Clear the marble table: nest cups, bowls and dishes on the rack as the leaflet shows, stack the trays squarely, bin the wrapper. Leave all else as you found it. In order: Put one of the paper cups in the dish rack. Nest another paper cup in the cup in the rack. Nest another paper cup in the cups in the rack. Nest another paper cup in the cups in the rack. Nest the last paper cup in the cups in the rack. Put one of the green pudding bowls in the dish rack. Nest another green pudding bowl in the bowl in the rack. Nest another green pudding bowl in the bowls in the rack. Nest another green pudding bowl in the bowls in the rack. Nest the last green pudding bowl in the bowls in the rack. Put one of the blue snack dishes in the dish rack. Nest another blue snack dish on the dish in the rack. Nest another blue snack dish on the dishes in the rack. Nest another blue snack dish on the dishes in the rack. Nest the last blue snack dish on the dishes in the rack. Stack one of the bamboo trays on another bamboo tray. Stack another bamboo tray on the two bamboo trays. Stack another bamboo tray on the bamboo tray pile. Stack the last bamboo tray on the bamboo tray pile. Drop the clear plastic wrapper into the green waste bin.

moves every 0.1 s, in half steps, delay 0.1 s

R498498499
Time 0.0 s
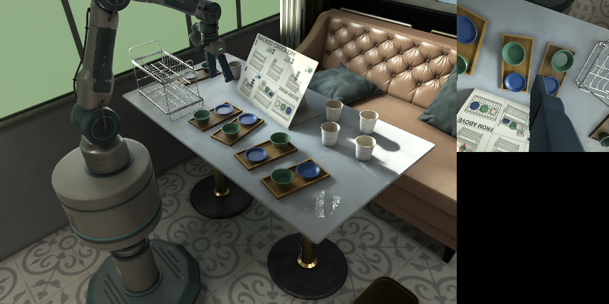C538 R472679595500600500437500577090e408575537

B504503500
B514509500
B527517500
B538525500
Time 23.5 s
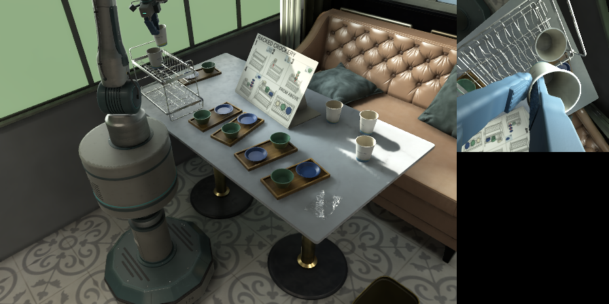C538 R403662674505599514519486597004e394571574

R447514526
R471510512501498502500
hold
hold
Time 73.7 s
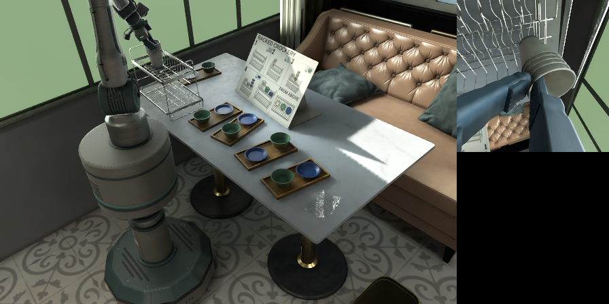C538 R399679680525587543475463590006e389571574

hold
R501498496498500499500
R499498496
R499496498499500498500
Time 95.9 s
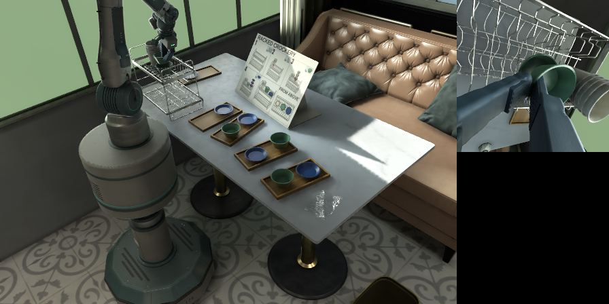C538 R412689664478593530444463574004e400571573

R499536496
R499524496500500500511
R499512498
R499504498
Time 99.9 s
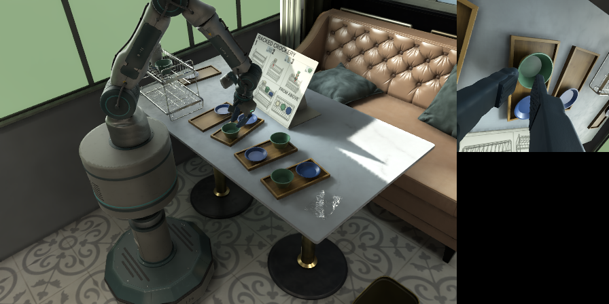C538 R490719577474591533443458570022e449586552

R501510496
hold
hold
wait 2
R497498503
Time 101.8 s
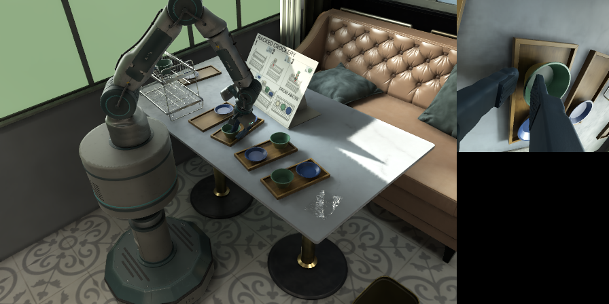C538 R489735579473591532443458570022e460594554

R499506498
hold
hold
hold
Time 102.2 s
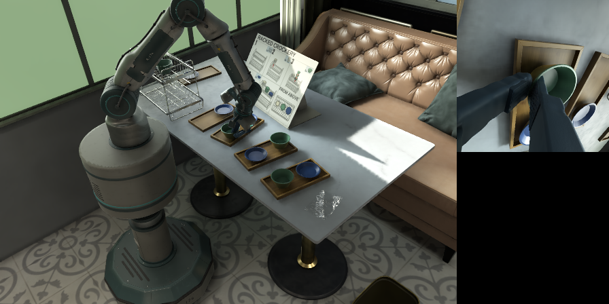C538 R489738579474591533443458570004e461596554

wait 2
R498476499
R498452501500500500500
R494426507502500501500
R488410511505500504500
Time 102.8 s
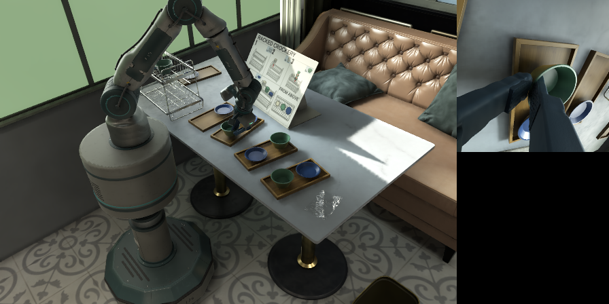C538 R489733579474591532442458570004e458593554

R479396521507500506500
R471392529507502506500
R462394539507502506500
R455398545507500506500
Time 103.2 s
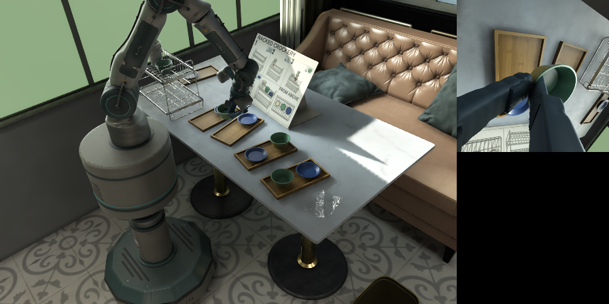C538 R485713583472589536444454569004e443582554

R451404552507500504500
R448408558505500504500
R442414562505500504500
R439420565505502504500
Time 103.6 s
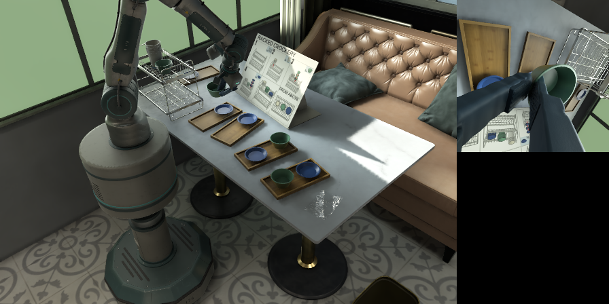C538 R476692594470587539446451568004e425574555

R436428569
R433434572
R430442575
R427448579
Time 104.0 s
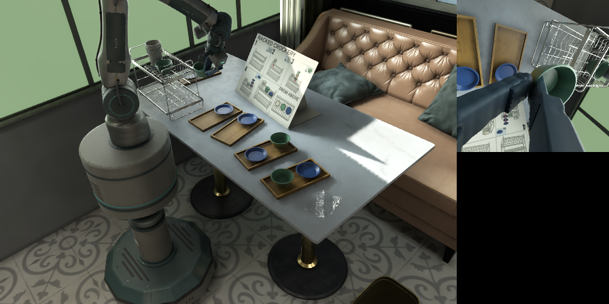C538 R462677608469586540447449568004e408569555

R426456580
R424466582502502501500
R423478586500502500500
R422486588500502500500
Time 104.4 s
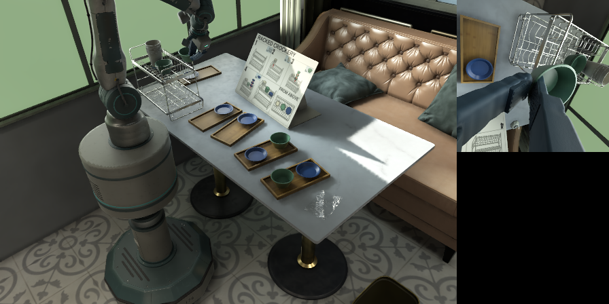C538 R447668624469586540447450568004e397568553

R422498588498502499500
R423510586499500498500
R425522584499500498500
R426534580497502497500
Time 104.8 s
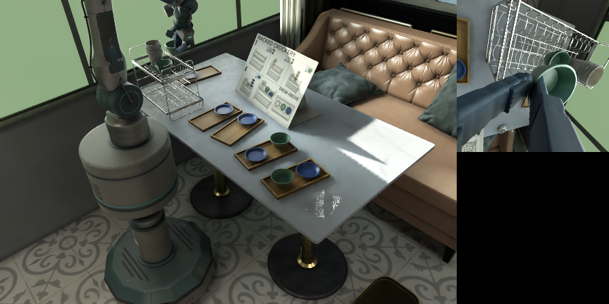C538 R432668640471588538447452570004e395568554

R432548576497502497500
R438558569497500495500
R456560550497500497500
R473550528497500497500
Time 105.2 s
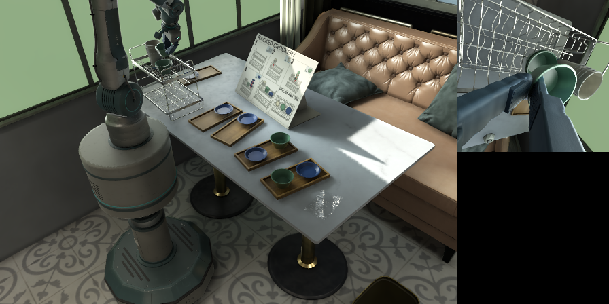C538 R416678658474590535446457572004e398569564

R489530509
hold
hold
hold
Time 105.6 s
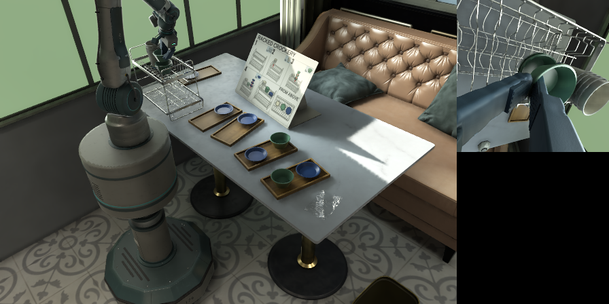C538 R412685662475591533445459573004e400570570

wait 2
R501498496
hold
R501496496
hold
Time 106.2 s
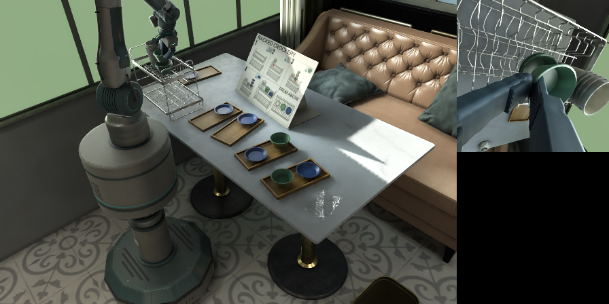C538 R413685662475591533445459573004e400570570

hold
R501498498
R498504499498500499500
R494512505495500496500
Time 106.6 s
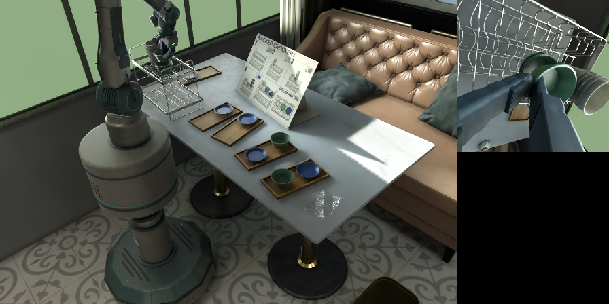C538 R413685662475591533445459573004e400570570

R494524507493500494500
R494534505
R498532499
R499524496
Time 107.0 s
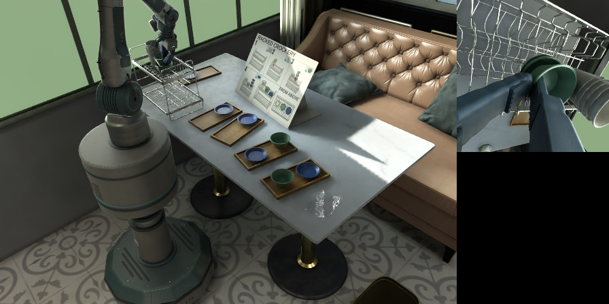C538 R412691663478593530444463574004e401571574

R501516496501500498511
hold
R499500498
R499498498
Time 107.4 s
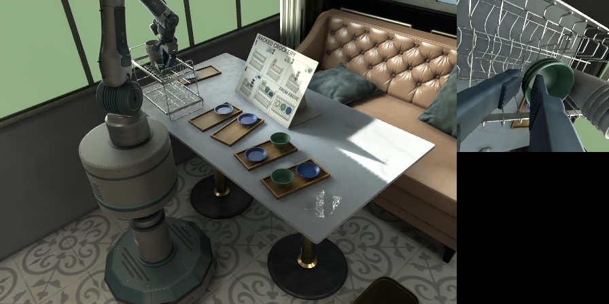C538 R412694663478593530444463574017e401572577

hold
hold
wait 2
R501476496
R502450494
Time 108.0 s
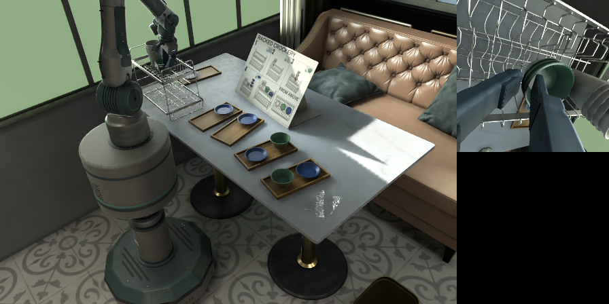C538 R412694663478593530444463574017e401572577

R505430491
R513422485
R534422470
R555430454498500499500
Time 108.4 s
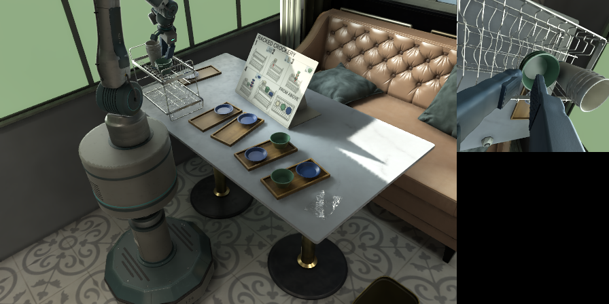C538 R414680661479593530444463574017e399570569

R571448437
R579468429498500499505
R584486427498498499500
R584496427
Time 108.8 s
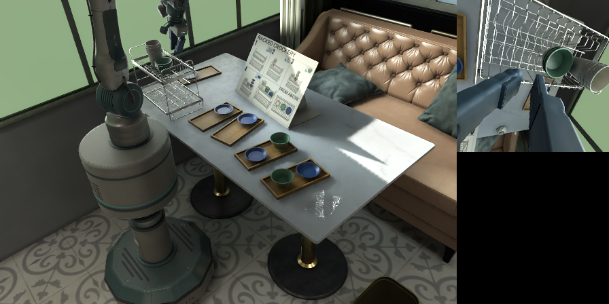C538 R429670648479593529444464574021e397568559

R585504425
R585510425496500499500
R585518425
R584522427
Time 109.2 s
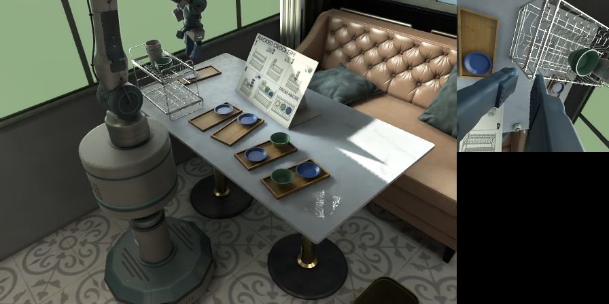C538 R447671633478593529443464574022e399568557

R582526426
R582528426499498498500
R582530428
R580532428
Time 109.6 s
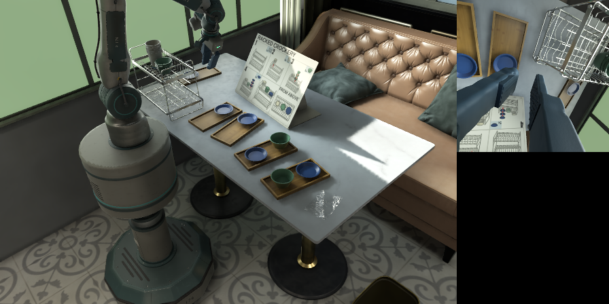C538 R465677619478593528443464574022e407569559

R580536428
R580538428
R579538429500498500500
R577540431
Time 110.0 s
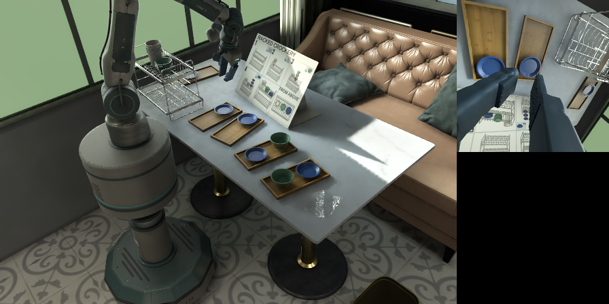C538 R482684604478593528443464574022e419572559

R577542431
R577542431500500500500
R576544433
R576546433
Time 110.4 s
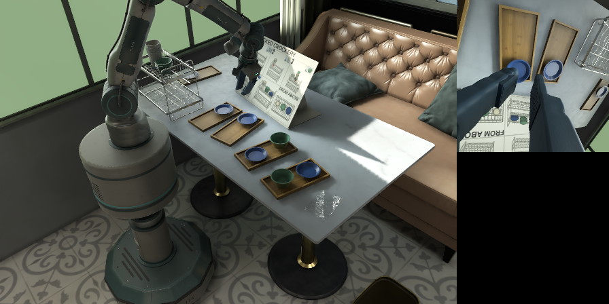C538 R497691591477593529442463573022e435578557

R574546434500498500500
R574546434
R574550434500500500500
R574550434502500501500
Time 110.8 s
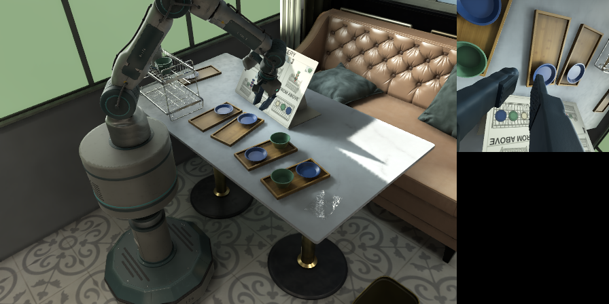C538 R515702576475592530442461572022e451588553

R571552435
R571552437502500499500
R568554439
R563556443502500501500
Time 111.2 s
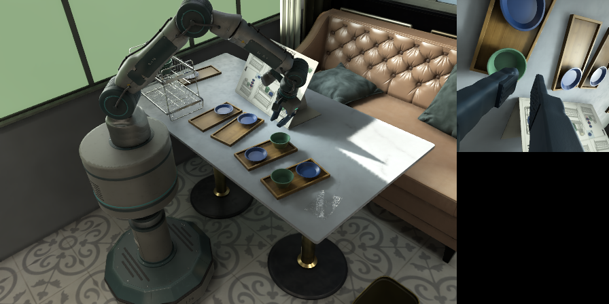C538 R529712564474591531443459571022e466601546

R548550458
R531540474
R512520487
R501506496
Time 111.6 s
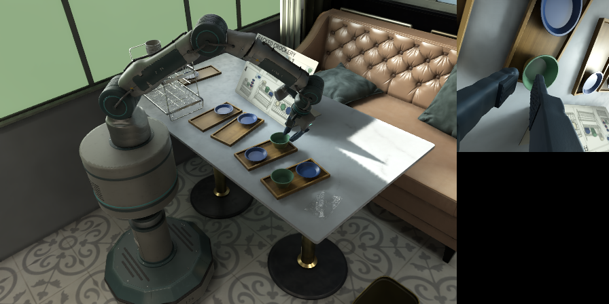C538 R541723554473591533443458571022e476615540

hold
hold
R498498501500498500500
R498500501
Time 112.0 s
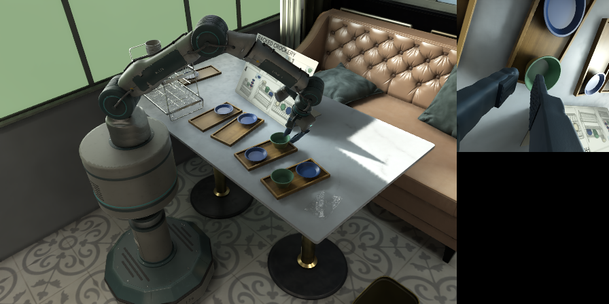C538 R541724554474591532443458571022e477616540

R493512508500500500500
R488526513
R485538516
R486542513
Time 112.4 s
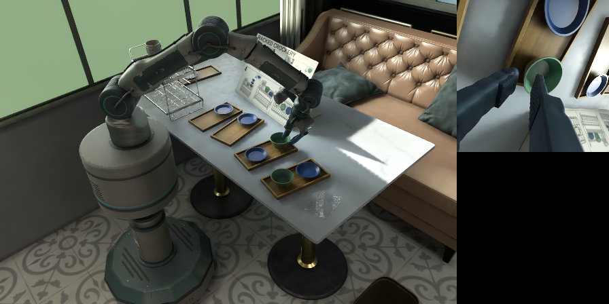C538 R540728556474591532442458570022e478617541

R489538509
R494530505500500500478
R496522501
R499514498
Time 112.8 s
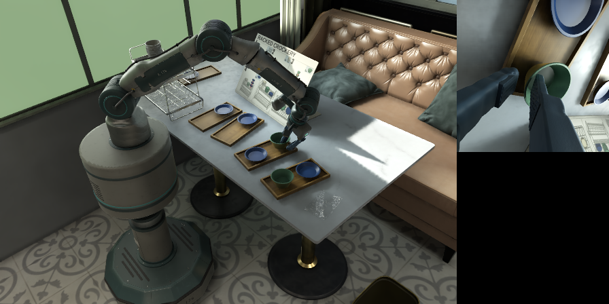C538 R538736557473591532443458570022e480620542

hold
hold
hold
hold
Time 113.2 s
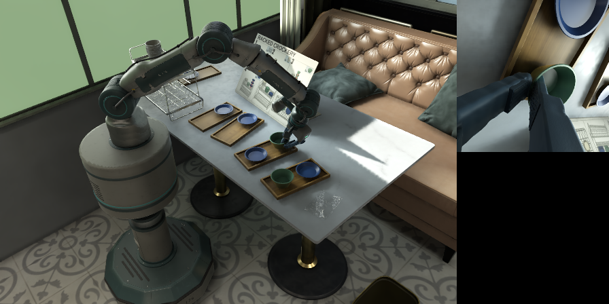C538 R538737557473591532443458570004e480621541

hold
hold
R498498501
hold
R495498503
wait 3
R498478499
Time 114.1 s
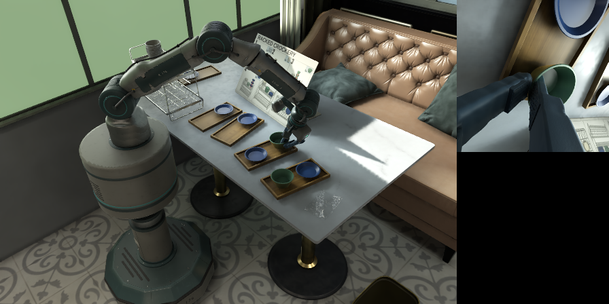C538 R538737557473591532443458570004e480621542

R495456503
R481436515502500501500
R462428529503500503500
R450422542503500503500
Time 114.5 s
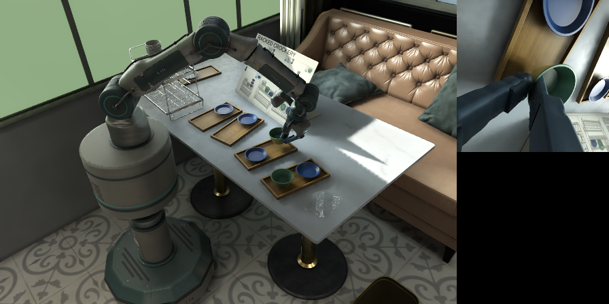C538 R537730559473591533443458570004e477616542

R440420549505500506500
R434424556505500506500
R432426555505502506500
R431428559
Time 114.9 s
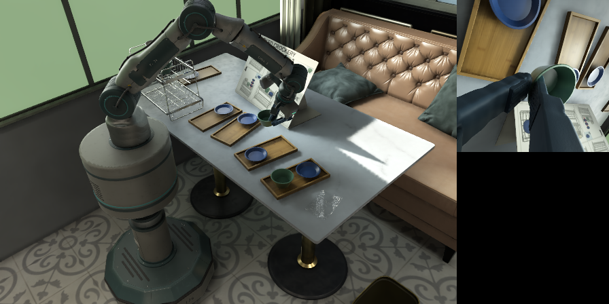C538 R525714568471589535444455569004e467601547

R429430558503500503500
R428434560503500505500
R426436560505500506500
R426438560
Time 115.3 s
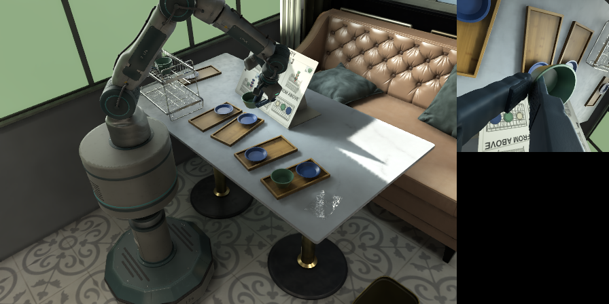C538 R510700580470588537445453569004e453589552

R426440562
R423442563501500502500
R423444565
R423446565503502503500
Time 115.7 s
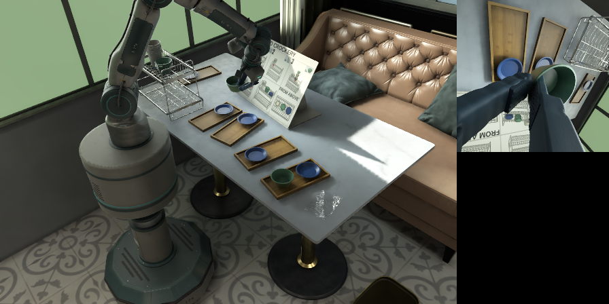C538 R495688593469587538446451569004e437579556

R422450567
R420454566
R420456568
R420458568
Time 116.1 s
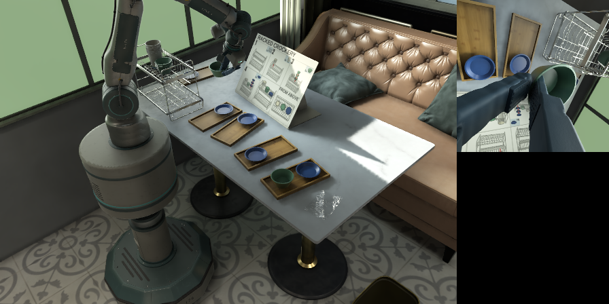C538 R478678607468587538447450569004e422573558

R420462568500500500500
R417466569
R416470571500502500500
R416474571
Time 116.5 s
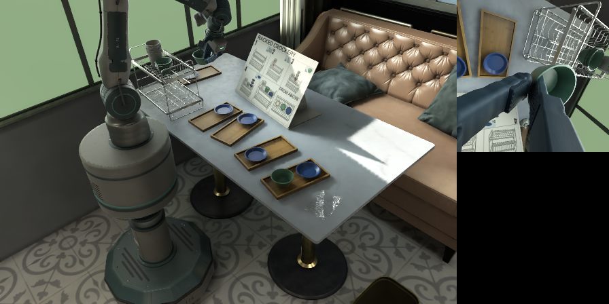C538 R461671621469587538447451569004e408569558

R416480571501500498500
R416486571501500498500
R415490571
R416498573500502500500
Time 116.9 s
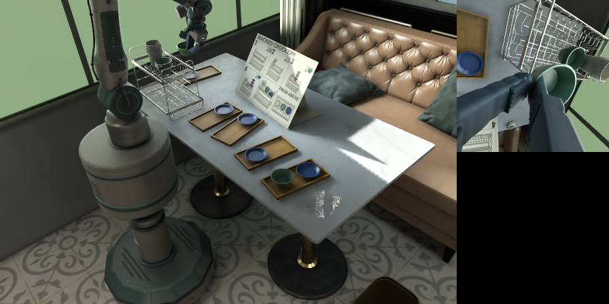C538 R444667636470588537447453570004e399568556

R416508573499502498500
R417520569499500498500
R420530566499500498500
R428546562499502498500
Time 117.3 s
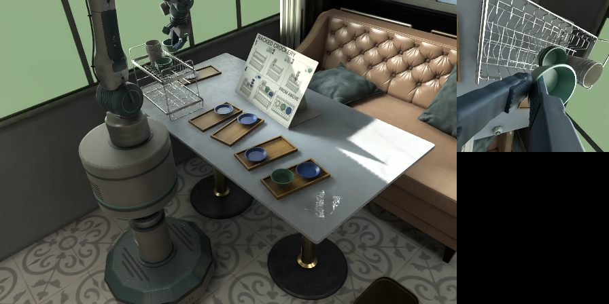C538 R426669650472589535446455572004e397568558

R439560553499502498500
R459560534499500498500
R480550517
R494528505
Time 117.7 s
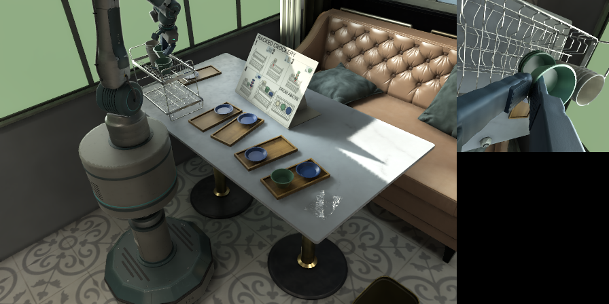C538 R413681661475591533446458573004e399570567

hold
hold
hold
hold
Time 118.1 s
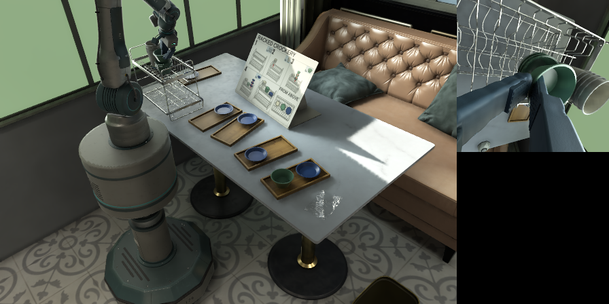C538 R412685662475591533446458573004e400570570

hold
hold
hold
R501498496
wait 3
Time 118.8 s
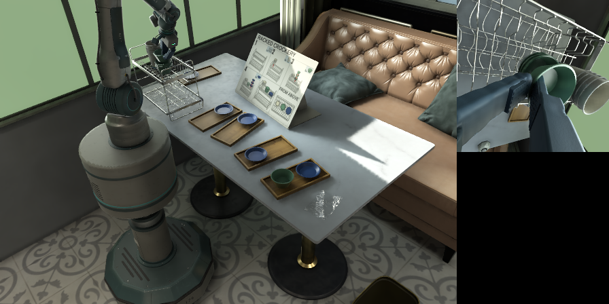C538 R413685662475591533446458573004e400570570

R495510503495500496500
R492524506492500493500
R494530507493500494500
R498526501499500498511
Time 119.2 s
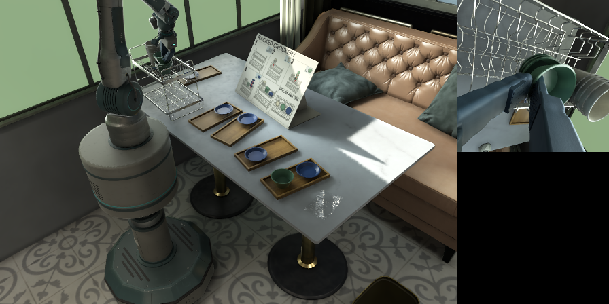C538 R412689663477593530444463574004e400571573

R499516496
R499506496
hold
R501498498
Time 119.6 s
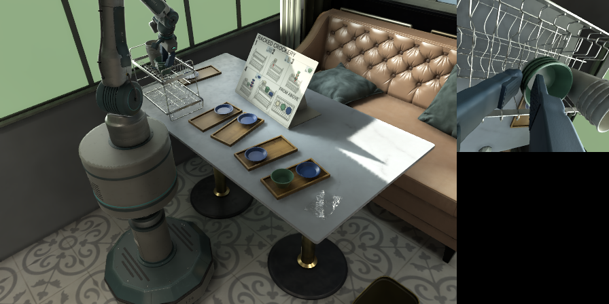C538 R412692663478593529444463574017e401572575

hold
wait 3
R501474496
R502450494
R505430489
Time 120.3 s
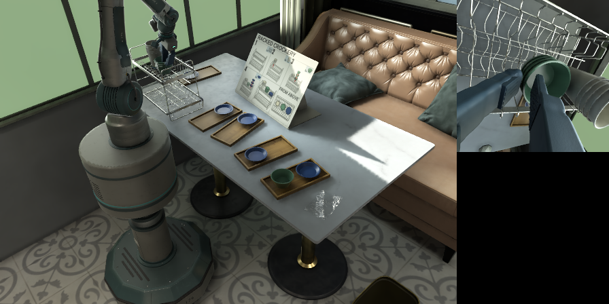C538 R412689663478593530444463574017e401571575

R512426481
R529430458
R546440434
R560458417498500499500
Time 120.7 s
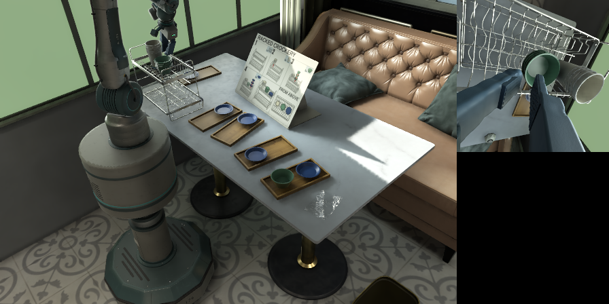C538 R416675657478593530444463574017e397569564

R564476410498498499505
R564490408
R567498407
R567504407
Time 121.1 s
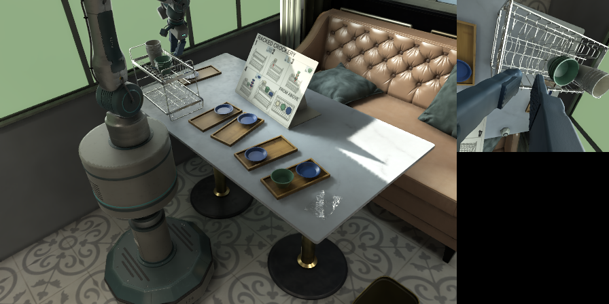C538 R430670639477593530444463574022e394568553

R567508407497500497500
R565512407
R564516408496498499500
R564518408
